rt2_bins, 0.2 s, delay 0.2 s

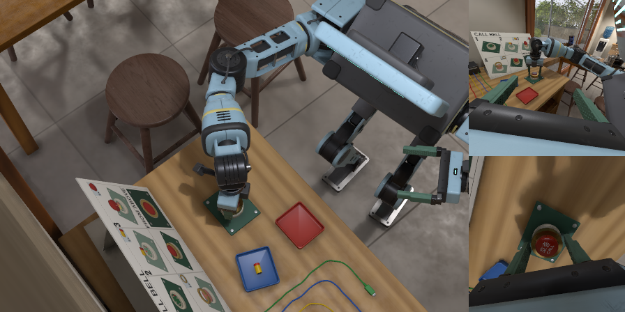R 643 -146 841, 0 0 -100, -88 -48 0, 66. L 395 165 1054, 45 -87 -20, -89 -44 -10, 110. Base. Camera 1127 283 2481, -32 -28 -90, -64 77 -1

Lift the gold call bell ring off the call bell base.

0 128 128 128 128 128 102 146 128 128 128 128 128 128 0 128 128 128
